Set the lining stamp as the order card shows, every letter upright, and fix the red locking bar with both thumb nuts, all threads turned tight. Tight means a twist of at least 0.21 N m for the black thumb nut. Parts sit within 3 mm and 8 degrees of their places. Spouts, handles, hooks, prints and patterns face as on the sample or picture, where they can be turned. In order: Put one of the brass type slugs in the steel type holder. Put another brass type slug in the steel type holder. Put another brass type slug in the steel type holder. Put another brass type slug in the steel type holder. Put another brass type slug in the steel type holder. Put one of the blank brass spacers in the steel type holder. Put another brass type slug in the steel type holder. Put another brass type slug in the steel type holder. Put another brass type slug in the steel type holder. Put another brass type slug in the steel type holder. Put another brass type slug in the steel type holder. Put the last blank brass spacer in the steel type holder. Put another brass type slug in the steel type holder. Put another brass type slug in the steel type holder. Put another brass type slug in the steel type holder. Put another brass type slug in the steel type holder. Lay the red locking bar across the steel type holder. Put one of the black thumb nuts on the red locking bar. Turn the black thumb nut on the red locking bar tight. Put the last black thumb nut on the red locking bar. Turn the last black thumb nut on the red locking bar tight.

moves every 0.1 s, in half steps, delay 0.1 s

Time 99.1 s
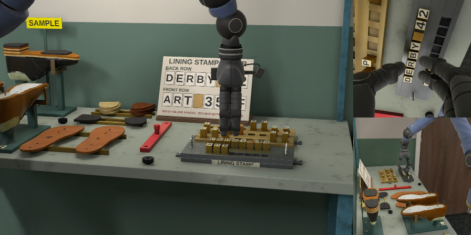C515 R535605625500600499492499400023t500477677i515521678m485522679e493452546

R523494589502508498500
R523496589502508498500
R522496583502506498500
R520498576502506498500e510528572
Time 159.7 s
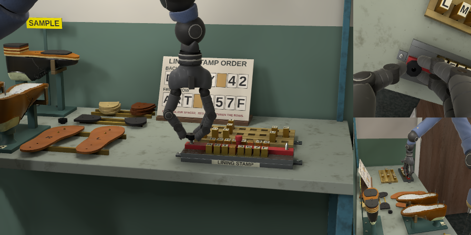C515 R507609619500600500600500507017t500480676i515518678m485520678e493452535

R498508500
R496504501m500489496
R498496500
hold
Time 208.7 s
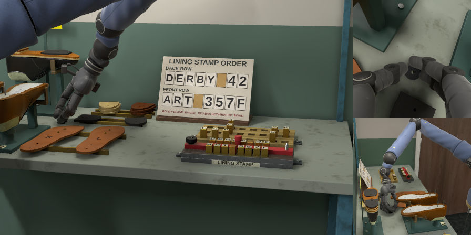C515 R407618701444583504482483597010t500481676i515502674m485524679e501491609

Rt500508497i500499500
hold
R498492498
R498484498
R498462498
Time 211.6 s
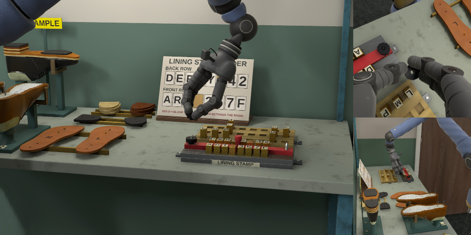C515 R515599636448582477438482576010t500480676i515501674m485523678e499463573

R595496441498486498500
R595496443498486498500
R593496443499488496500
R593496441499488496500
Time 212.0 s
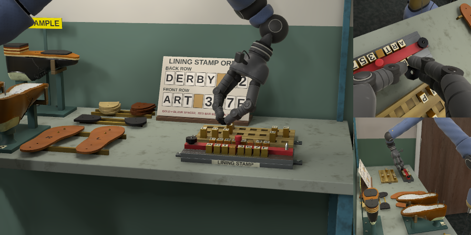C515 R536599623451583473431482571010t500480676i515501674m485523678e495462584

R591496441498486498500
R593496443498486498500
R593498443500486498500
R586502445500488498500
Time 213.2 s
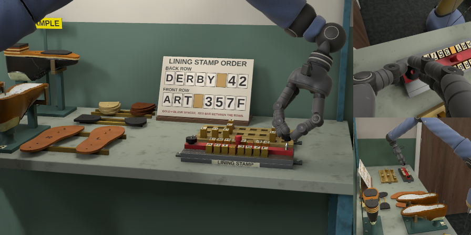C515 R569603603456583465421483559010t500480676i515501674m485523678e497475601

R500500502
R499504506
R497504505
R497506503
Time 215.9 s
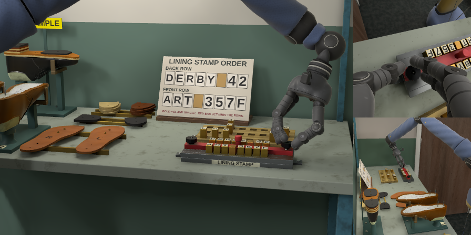C515 R569609604459585466419483556025t500473677i515511675m485530678e499475595

R494494499520482486500t500499500i500512502m500498500e502460437
R496494499522482484500m500495500
R496494499522480482500
R496496499522480482500i500502500
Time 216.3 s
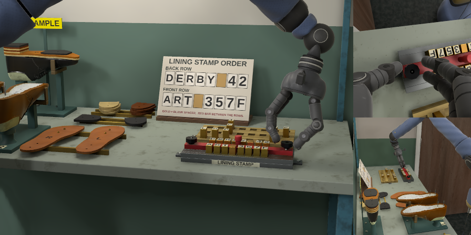C515 R569608605473593474411485542035t500471677i515527678m485530678e498463578

R496496499520480482500
R496496499522480482500
R494496499522482484500
R494496499520482484500
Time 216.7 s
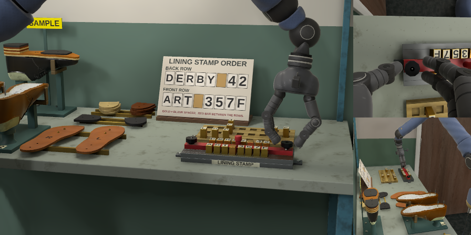C515 R568609605489598487404492526035t500471677i515528678m485528678e496455561

R496496499520484486500
R497496497515488489500
R497496497510488492500t500503500i500497500m500497500
R498496500505470497500i500499500m500498500
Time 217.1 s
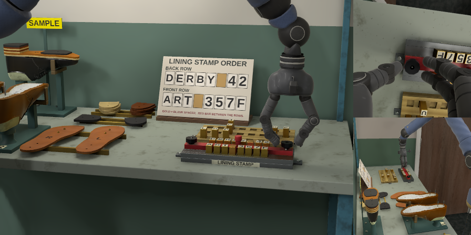C515 R568609606499600498401499514035t500471677i515528678m485528678e494452551

R498496500502446498500t500502500i500498500m500498500
R498496502500420500500t500503499i500498499m500498499
R496496501500400500500t500507498i500495499m500494499e484488564
R496496501500390500500t500501500i500499500m500499500
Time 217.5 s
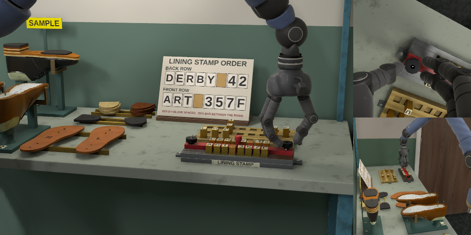C515 R568609606500600500406500467029t500474676i515526677m485526678e490448559

R496496499500388500500t500504499i500497500m500497499
R496496499500390500500t500496501i500501501m500502501
R495496497500390500500
R494496499500390500500e485504568
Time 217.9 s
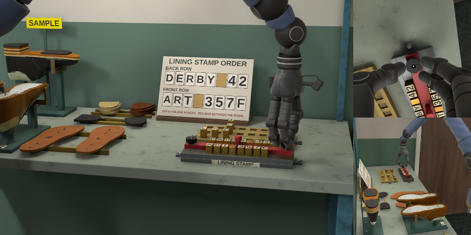C515 R568609606500600499463499407025t500476676i515524678m485524678e484445574

R494496499502390500500
R497496497502390500500
R497496495500390500500e489518569
R497496497500394500500
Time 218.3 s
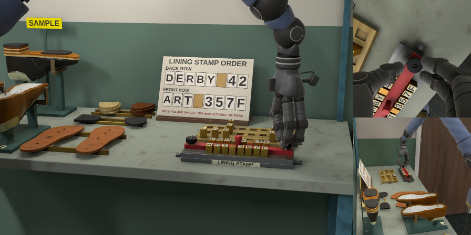C515 R567609606500600500545500411029t500474676i515525678m485525678e479445589

R497496497500406500500
R497496497500428500500
R497498495500452500500t500502500i500497500m500496500
R498500498500474500500t500504500i500495500m500498500
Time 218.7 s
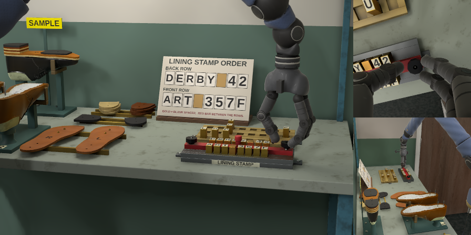C515 R567609606500600499589499455029t500474676i515525678m485525678e476447599

R498500500i500499500m500499500
R498500500t500504501i500501500m500501500
Rt500504501
Rt500504500
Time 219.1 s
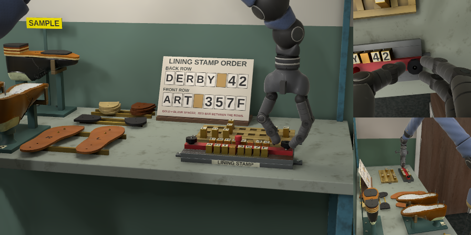C515 R567609606501600499593499462024t500478677i515524678m485524678e477448600

Rt500506500
Rt500503499i500497499m500497499
Rt500506497i500494498m500493498
R498498498t500510495i500490497m500489497
Rt500508497i500493498m500492498
hold
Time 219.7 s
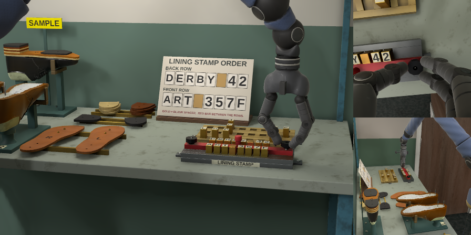C515 R567609606500600499592499462020t500481676i515523678m485523678e477448600

hold
R498496500502546500500i500495499
R500498500502594500500e529500445
R500498498502608500500t500508497
R500496498500610500500t500509496i500494498m500492497
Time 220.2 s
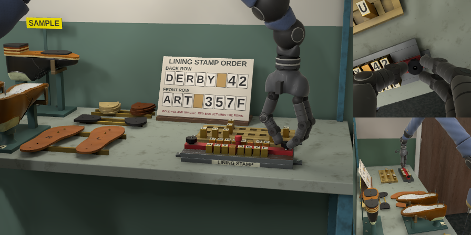C515 R567609606500600500566500425020t500481677i515523678m485523678e480446589

R500498498500610500500t500511496i500493498m500492497
R499498496500610500500m500491497
R499496496500610500500m500492498e531514443
R499498496498610500500t500512495
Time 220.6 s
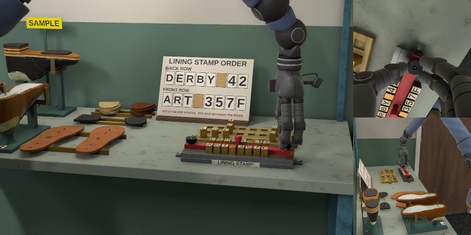C515 R568609607500600501489501401019t500481677i515522678m485522677e485445574

R497498495498610500500
R497498493500610500500
R497498493500608500500
R497498493500608500500e534532448
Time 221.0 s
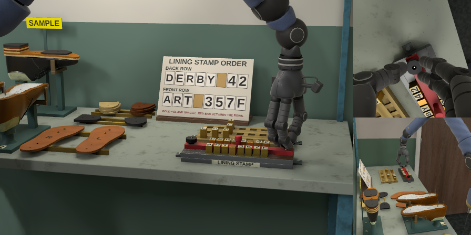C515 R569609606500600500419500442018t500480677i515521677m485521677e490448559

R495498493500610500500
R495498493500610502500
R495498493500608502500
R494498492500608500500e532540458
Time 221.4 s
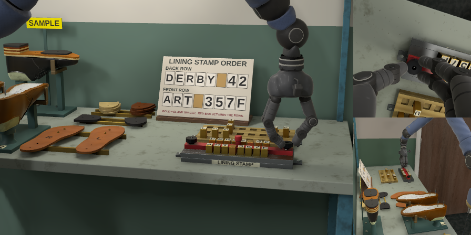C515 R569609605500600501402500521018t500481676i515521677m485521678e496454546

R493498494500608500500
R493498494500606502500
R495500495500604502500
R495500497500604502500e527548469
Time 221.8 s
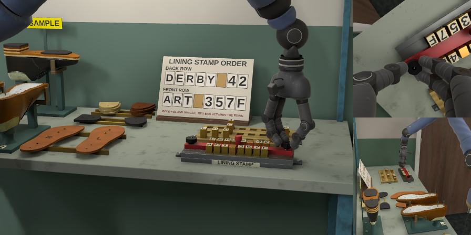C515 R569609605500600501449500586018t500481676i515521678m485522678e501462534

R495498497500604500500
R495498497498604500500
R494500499500602502500
R496500499500600500500e525548479
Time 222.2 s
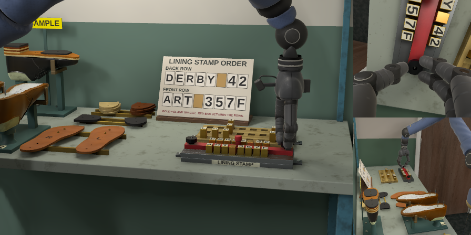C515 R568609604500600500526500597018t500482676i515522678m485522678e505471526

R496498499500592500500
R498500500500578500500
R498500498500554500500
R500498498498524500500
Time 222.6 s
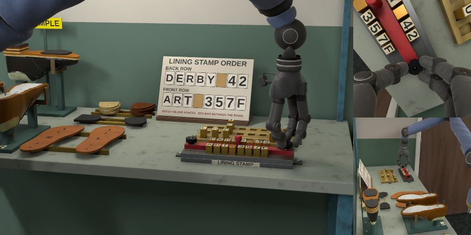C515 R567609605500600500578500562018t500482676i515522678m485522678e508478521

R501498496498506500500
hold
hold
R498496498500500500500
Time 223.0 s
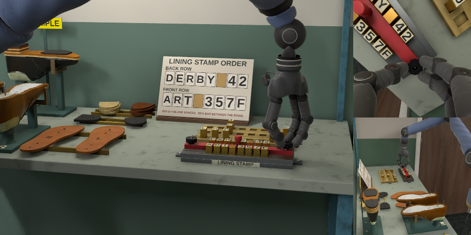C515 R567609605500600500583500556018t500482676i515522678m485522678e508478521

hold
hold
hold
R498496498500500500500
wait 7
R498498498500498500500t500508497i500494498m500493498
R501500496t500503499i500498499m500497499
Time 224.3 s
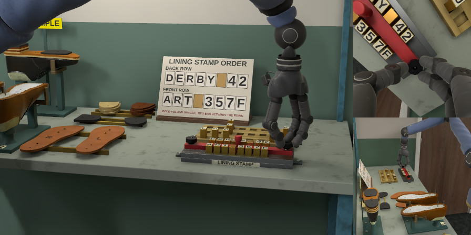C515 R567609605500600500582501557018t500482676i515522678m485522678e508478522

R501500496500498498500t500499500i500501500m500501500
Rt500498500i500502500m500502500
R501498496500500500500t500497500i500503500m500504500
Ri500503500
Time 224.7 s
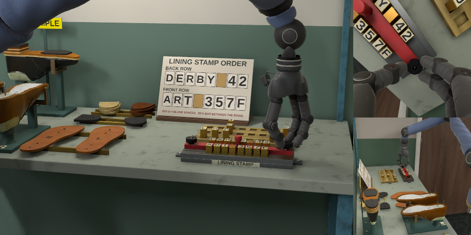C515 R567609605500600500582500558023t500479676i515524678m485524678e508478522

R498498500500498500500m500501500
R498494502500482500500m500499500
R498492502502460500500i500499500
R498494500502434498500i500498500
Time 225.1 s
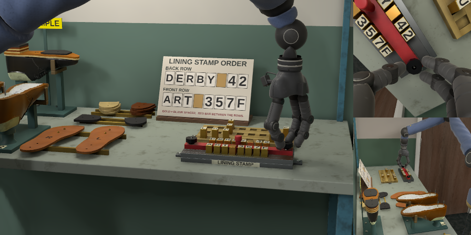C515 R568609605500600500572500569026t500477676i515526678m485525678e507476522

R500496498500412498500
R501496496500402500500e489468539
R500496498500398500500t500498500
R500496498500396498500t500497500
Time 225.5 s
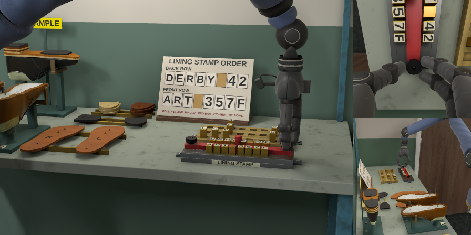C515 R568609605500600500508500600025t500477676i515524678m485524678e504468529

R500496498500396498500
R500496498500396500500m500501500e485472548
R500494500500396500500t500499500
R500496500500396500500
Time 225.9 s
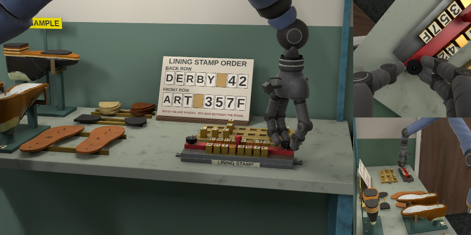C515 R569609605500600500435500576028t500474676i515524678m485525678e499460538

R500496500500394500500
R500496500500394498500e483476558
R498496502502394498500i500501500
R498494502500392500500
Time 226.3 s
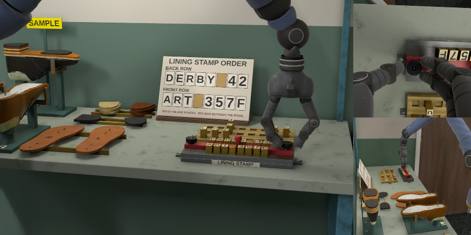C515 R569609606500600500400500504028t500474676i515524678m485525678e494453550

R498496500500392500500
R498496502500392500500e484488564
R496496499502392498500
R496496499502392500500
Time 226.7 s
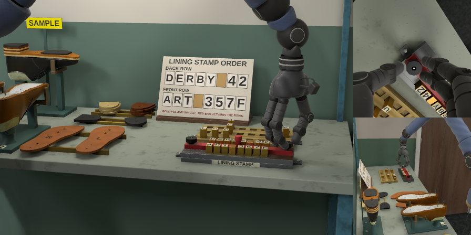C515 R569609606500600500429500429029t500474676i515525678m485525678e489448563

R494496499500392500500e485498568
R494498499500392500500
R496496499500392500500
R497496495500392500500
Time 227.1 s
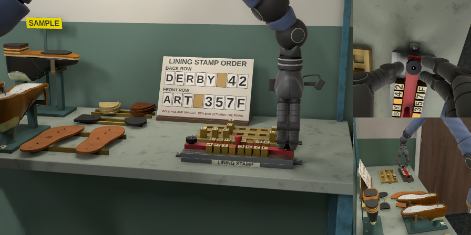C515 R568610606500600499505499400029t500474676i515525678m485525678e484446578

R495496497502392500500e488512565
R495496495502392500500
R497496497500392500500
R497498495500392500500
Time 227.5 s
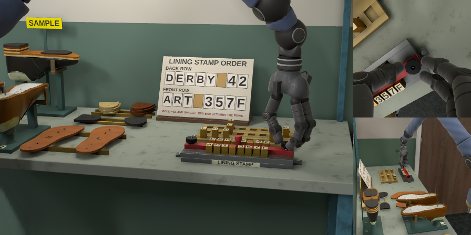C515 R568609606500600500577500436029t500474676i515525678m485525678e479447593

R499498496500392500500
R499498496500392500500
R497500495500406500500t500504500i500496500m500496500
R497498495502444500500
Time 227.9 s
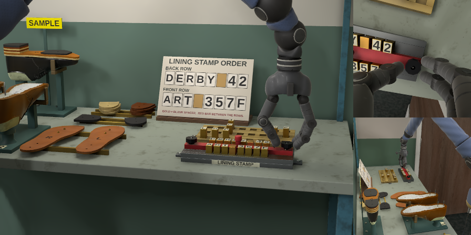C515 R568610605500600500600500510028t500474676i515525678m485525678e476451606

R499496496502478500500t500504500i500496500m500496500
Rt500504500i500501500m500496500
Rt500499500i500501500m500496500
Rt500499500m500496500
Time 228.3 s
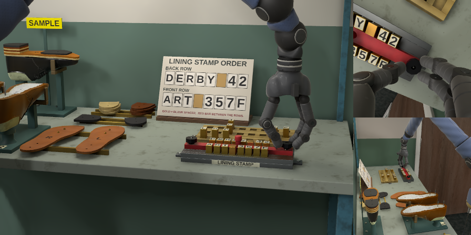C515 R568610605500600500598500519022t500477677i515524678m485520678e476451607

R498498500t500501500m500501500
R498498500500514500500t500506498i500496499m500497499e511512498
R498498500500556500500t500509497i500494498m500496498
R498496502500594500500t500506498i500496499
R498496502500608500500t500506498
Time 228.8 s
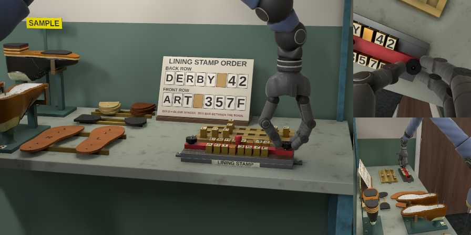C515 R568610605500600500600500491020t500478676i515522678m485519678e477449601

R500496502500610500500t500507498i500496499m500495499
R502494502500610498500t500508497i500495498m500494498e528496439
R502494500500610498500t500510497i500494498
R502496500500610500500t500511496i500493498m500493498
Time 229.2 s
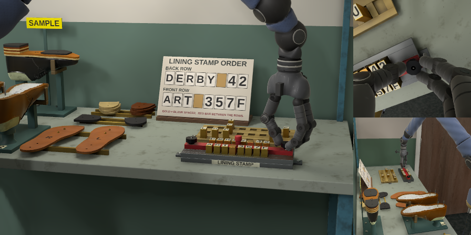C515 R568610606500600500560500420019t500478676i515522677m485518678e481446586

R502494500500610500500t500512496e532510440
R504494499500610498500m500492497
R504496499500610498500t500511496
R503494497500608500500
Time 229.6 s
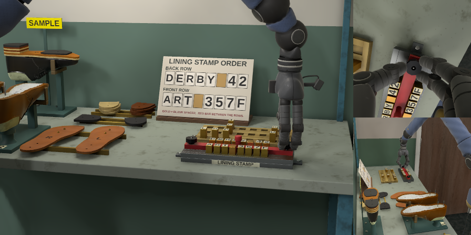C515 R568610606500600500480500402018t500479676i515522677m485519678e486446571

R503494495500608500500e533524446
R503496495500610500500
R501494494500610500500
R501494494500610500500
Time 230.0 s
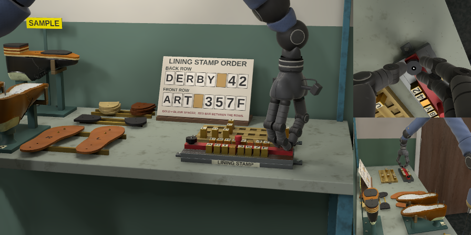C515 R569610606500600501414500449018t500479676i515522677m485519678e492450556

R501494494498610500500e531534452
R499496494498610500500
R499496494500608500500
R497494493500606500500e529542455
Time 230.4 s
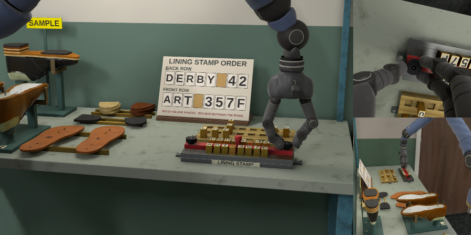C515 R569610606500600500405500530018t500480676i515522678m485519678e497457543

R497496493500604500500
R497496495500604500500
R495494495500604500500e528544467
R495496497500606502500
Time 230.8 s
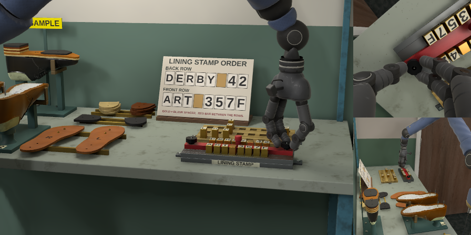C515 R569610605500600501455499589018t500480676i515522678m485519678e502464533

R495496497500604502500
R495494497500602500500e524546477
R494496499498600500500
R494496501500600500500
